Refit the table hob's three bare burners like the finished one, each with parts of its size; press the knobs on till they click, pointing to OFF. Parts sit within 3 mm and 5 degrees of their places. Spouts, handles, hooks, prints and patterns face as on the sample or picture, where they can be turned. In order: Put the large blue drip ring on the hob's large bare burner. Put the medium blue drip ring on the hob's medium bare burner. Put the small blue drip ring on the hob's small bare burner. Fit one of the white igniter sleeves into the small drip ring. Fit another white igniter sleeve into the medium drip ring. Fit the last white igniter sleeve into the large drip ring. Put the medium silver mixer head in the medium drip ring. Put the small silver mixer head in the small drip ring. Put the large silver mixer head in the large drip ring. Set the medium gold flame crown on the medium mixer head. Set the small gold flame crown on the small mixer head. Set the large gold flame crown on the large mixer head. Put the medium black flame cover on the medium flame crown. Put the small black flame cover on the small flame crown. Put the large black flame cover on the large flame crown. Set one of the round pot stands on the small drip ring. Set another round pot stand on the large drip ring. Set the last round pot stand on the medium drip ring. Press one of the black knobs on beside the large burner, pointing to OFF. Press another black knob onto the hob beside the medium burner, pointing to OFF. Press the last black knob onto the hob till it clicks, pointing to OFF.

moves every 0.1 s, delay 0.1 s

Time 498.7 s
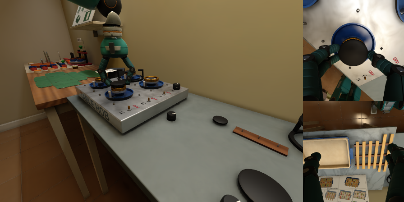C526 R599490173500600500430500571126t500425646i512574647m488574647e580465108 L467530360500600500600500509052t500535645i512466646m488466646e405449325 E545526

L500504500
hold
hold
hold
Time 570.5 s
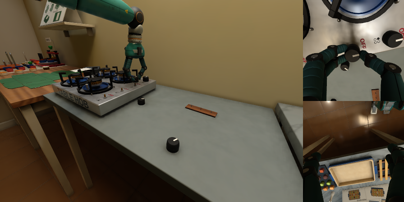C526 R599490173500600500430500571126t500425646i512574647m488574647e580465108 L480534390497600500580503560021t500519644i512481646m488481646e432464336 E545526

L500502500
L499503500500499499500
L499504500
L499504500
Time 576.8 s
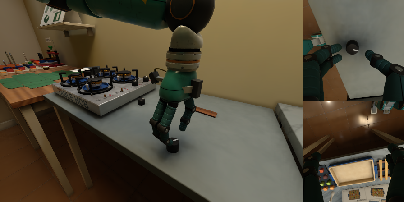C526 R599490173500600500430500571126t500425646i512574647m488574647e580465108 L513544306500600500576500565045t500532645i512469647m488469647e446469336 E545526

L500512500t500498500i500502500m500502500
L501522499t500489497i500509498m500509498
L501520499t500497500i500503500m500503500
L501511500501500500500t500488497i500510498m500510498
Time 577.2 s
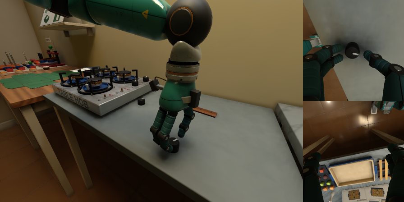C526 R599490173500600500430500571126t500425646i512574647m488574647e580465108 L513550306500600500576500565035t500526644i512474646m488474646e447472336 E545526

Lt500503502i500498501m500498501
hold
hold
hold
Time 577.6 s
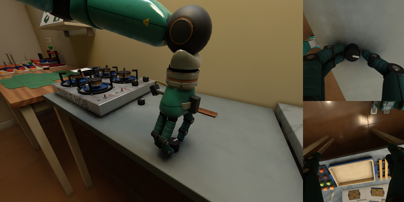C526 R599490173500600500430500571126t500425646i512574647m488574647e580465108 L513552306500600500576500565036t500527645i512474647m488474646e448474336 E545526

Lt500495500i500504500m500504500
Lt500487500i500512500m500512500
Lt500487500i500512500m500512500
Lt500497499i500503499m500502499
Lt500487494i500509496m500509496
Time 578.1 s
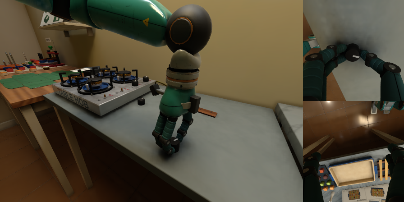C526 R599490173500600500430500571126t500425646i512574647m488574647e580465108 L513552306500600500576500565024t500520647i512479647m488480647e447474336 E545526

Lt500476487i500517492m500517492
Lt500471485i500522491m500522491
Lt500473486i500522491
Lt500472486i500524491m500523491
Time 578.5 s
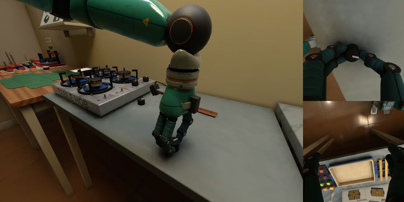C526 R599490173500600500430500571126t500425646i512574647m488574647e580465108 L513552306500600500576500565021t500518645i512480646m488480646e447474336 E545526

hold
Lt500473486
hold
hold
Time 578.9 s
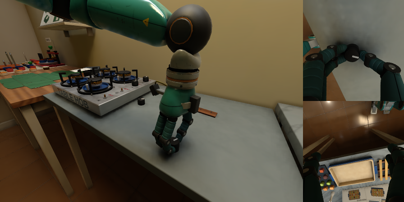C526 R599490173500600500430500571126t500425646i512574647m488574647e580465108 L513552306500600500576500565021t500518644i512480646m488480646e447474336 E545526

L496487503500499500500
L491475508499497500500
L480473517499494500500
L469477526499492501500
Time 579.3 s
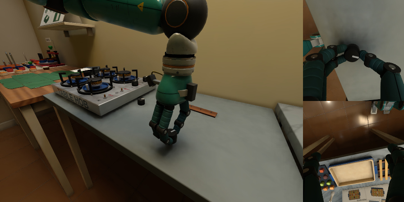C526 R599490173500600500430500571126t500425646i512574647m488574647e580465108 L510545308500600500574500567021t500518644i512480646m488480646e444470336 E545526

L463480532500491501500
L460483534500491501500
L459486534499492501500e455477488
L459487535499492501500e458477485
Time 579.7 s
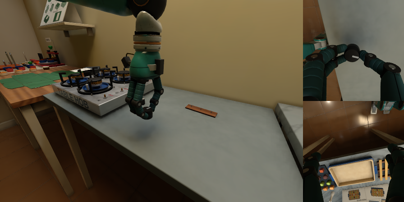C526 R599490173500600500430500571126t500425646i512574647m488574647e580465108 L494537322499600499565501576021t500518644i512480646m488480646e425461334 E545526

L459488536500491501500
L458489537500491501500
L458492536500492501500
L458492536500492501500
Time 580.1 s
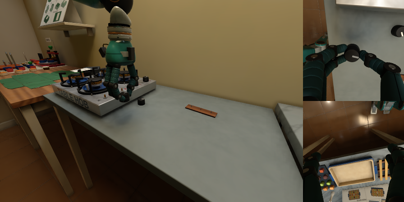C526 R599490173500600500430500571126t500425646i512574647m488574647e580465108 L475532338498600498554502584021t500518644i512480646m488480646e408452327 E545526

L459495535500491501500
L462499533500491501500
L471508524500492501500
L482514515500493501500
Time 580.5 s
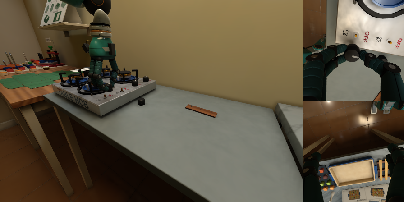C526 R599490173500600501430500571126t500425646i512574647m488574647e580465108 L458531353498600498543503590021t500518644i512480646m488480646e398448320 E545526

L492511507500496501500
hold
hold
hold
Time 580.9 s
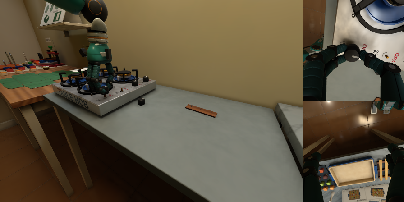C526 R599490173500600500430500571126t500425646i512574647m488574647e580465108 L455534355497600497539504592021t500518644i512480646m488480646e398448320 E545526

hold
L499501500
L499503501
L499504501t500473487i500524490
L499504500
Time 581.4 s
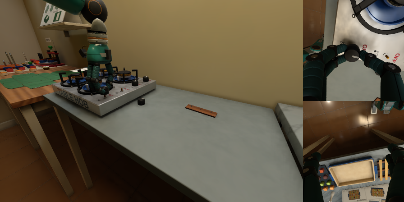C526 R599490173500600500430500571126t500425646i512574647m488574647e580465108 L455535355497600497539504592021t500518644i512480646m488480646e398449320 E545526

L500504500
L500504500
L500504500
L500504500
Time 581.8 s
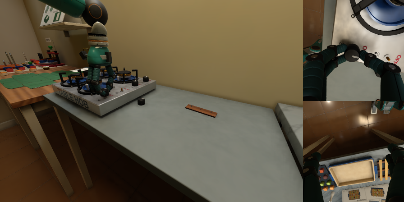C526 R599490173500600500430500571126t500425646i512574647m488574647e580465108 L455537355497600497539504592021t500518645i512480646m488480646e398449321 E545526

hold
hold
hold
L500501500
L500503500
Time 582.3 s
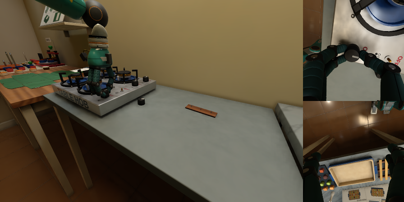C526 R599490173500600500430500571126t500425646i512574647m488574647e580465108 L455538355497600497539504592021t500518645i512480646m488480646e398450321 E545526

L500505500
L500506500
L500508500
L500510500
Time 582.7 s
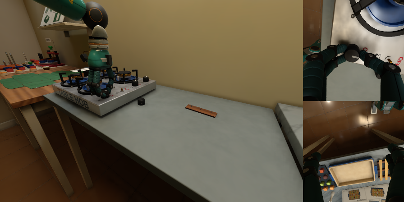C526 R599490173500600501430500571126t500425646i512574647m488574647e580465108 L455539356497600498539503592021t500518644i512480646m488480646e398450321 E545526

L500512500
L500513499t500472486i500523491
L500514499
L500515499499500500500
